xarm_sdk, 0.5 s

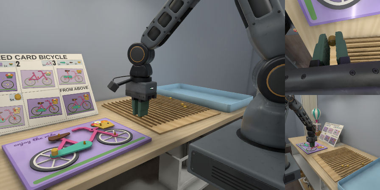R 393 173 90, 0 0 -100, 100 6 0, 15. Base. Camera -81 584 291, 73 -65 -23, -66 -75 2
arm.set_servo_cartesian([393.4, 172.6, 89.7, 179.8, 0.1, 93.4])
arm.set_gripper_position(132)
base.move(0.0, 0.0, 0.0)

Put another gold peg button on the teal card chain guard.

arm.set_servo_cartesian([403.9, 298.5, 88.8, 179.7, -0.6, 93.4])
arm.set_gripper_position(0)
